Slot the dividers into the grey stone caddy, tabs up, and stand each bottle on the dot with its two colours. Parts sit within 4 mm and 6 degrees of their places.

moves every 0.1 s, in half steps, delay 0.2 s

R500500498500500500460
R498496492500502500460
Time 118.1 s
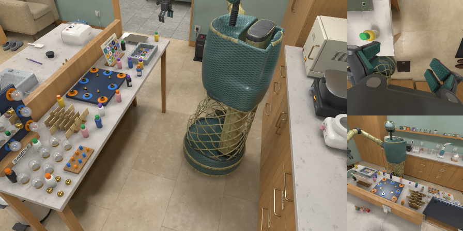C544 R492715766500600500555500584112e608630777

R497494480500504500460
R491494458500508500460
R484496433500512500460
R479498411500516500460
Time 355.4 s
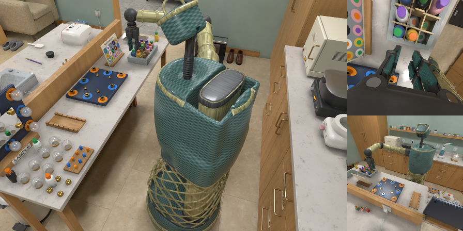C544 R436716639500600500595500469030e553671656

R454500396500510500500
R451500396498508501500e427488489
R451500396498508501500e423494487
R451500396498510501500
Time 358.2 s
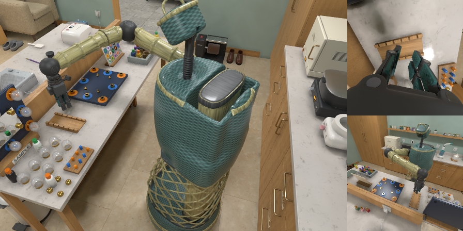C544 R366716488500600500570500428030e443655579

R495502494
R500504500
R501502502
hold
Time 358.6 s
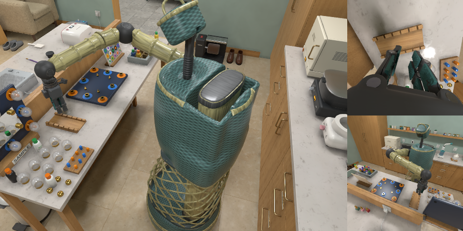C544 R364716484500600500569500428030e442655577

hold
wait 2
R501500502
hold
hold
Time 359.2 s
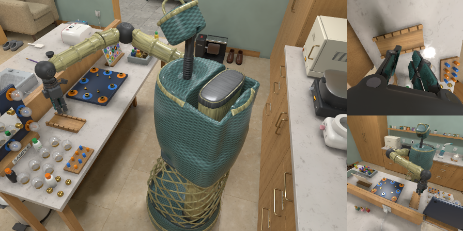C544 R364716484500600499569500428030e442655577

R500500500
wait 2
B500500503
B500500513
B500500527
R499500496 B500500542
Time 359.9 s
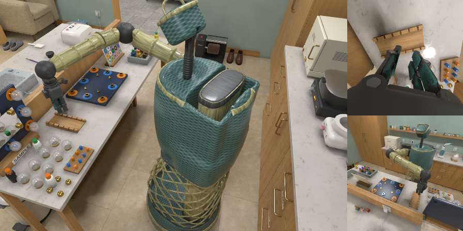C544 R365716484500600499570500428030e440656576

B500500554
R499500496 B500500563
R501500497 B500500570
B500500574
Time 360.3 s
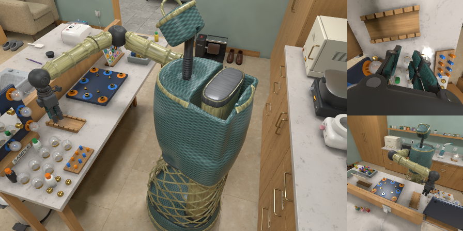C544 R364717460500600499579500438030e426656560

B500500574
B500500572
B500500566
B500500557
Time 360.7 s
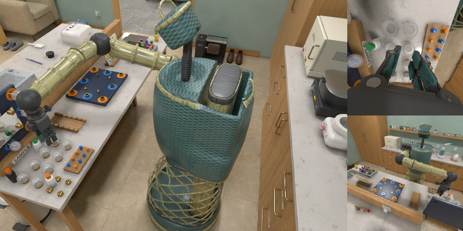C544 R371717423500600499590500457030e409655534

B500500546
B500500534
R499500504 B500500519
hold
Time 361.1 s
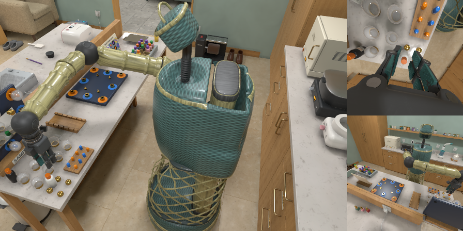C544 R381717397500600500596500472030e402655515

hold
hold
hold
E498501
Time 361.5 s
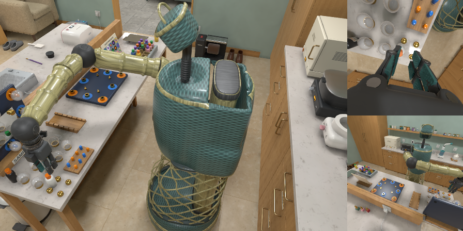C544 R383717394500600499596500474030e401655514

E484505
E459514
E436521
E430523
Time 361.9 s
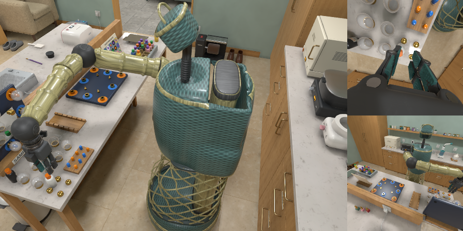C544 R383717394500600499596500473030e401656514

E446517
hold
hold
hold
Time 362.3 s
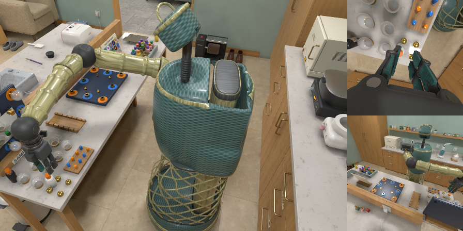C544 R383717394500600499596500473030e401656514

hold
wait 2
R496498495
R489496492
R481504489
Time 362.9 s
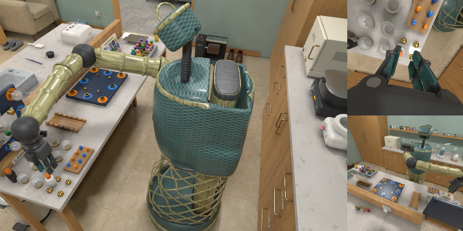C544 R383717394500600499596500473030e402656513

R479512488
R484516490
R488516494503502501500
R495510498
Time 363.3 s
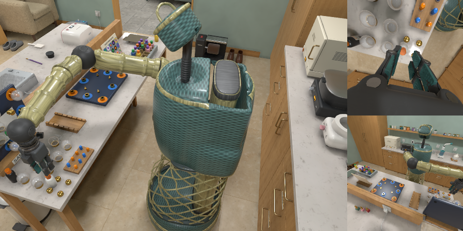C544 R379718392500600499596500473030e401657510

R499504498500500500500
R500502500
hold
hold
